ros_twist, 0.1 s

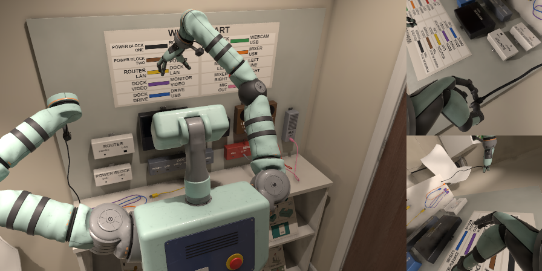R 534 -80 606, 44 -29 -85, 27 94 -19, 81, tips 13 -10 103, 18 89 104, 3 90 105. L 494 331 517, 65 65 -39, -71 71 0, 0, tips 14 -30 90, 21 -45 91, 5 -38 52. Base. Camera -501 201 921, 82 -31 -48, -35 -94 1

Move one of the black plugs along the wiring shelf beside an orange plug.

right_twist: {linear: {x: 0.000, y: 0.000, z: 0.000}, angular: {x: 0.00, y: 0.00, z: 0.00}}
right_gripper: {position: 0.081}
right_thumb: {thumb_x: 0.000, thumb_y: 0.000, thumb_z: 0.000}
right_index: {index_x: 0.000, index_y: 0.000, index_z: 0.000}
right_middle: {middle_x: 0.000, middle_y: 0.000, middle_z: 0.000}
left_twist: {linear: {x: -0.002, y: -0.158, z: -0.119}, angular: {x: -0.15, y: 0.05, z: 0.10}}
left_gripper: {position: 0.000}
left_thumb: {thumb_x: 0.005, thumb_y: -0.012, thumb_z: -0.011}
left_index: {index_x: 0.002, index_y: 0.014, index_z: -0.013}
left_middle: {middle_x: 0.000, middle_y: 0.000, middle_z: 0.000}
cmd_vel: {linear: {x: 0.000, y: 0.000}, angular: {z: 0.00}}
